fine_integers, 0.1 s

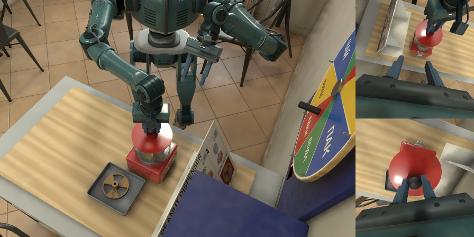R 591 -60 266, -1 0 -100, 2 100 0, 31. L 465 81 380, 50 -27 -82, -48 -88 0, 52. Base. Camera 1078 -46 1037, -56 8 -82, 5 100 6
59116,-5966,26594,-347,-31319,61,3062,46494,8075,38025,27768,-7163,8637,5231,0,0,0

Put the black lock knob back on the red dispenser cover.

59087,-5862,26494,-5240,-30917,20,0,46510,8104,38023,27767,-7159,8634,5231,-11,20,1
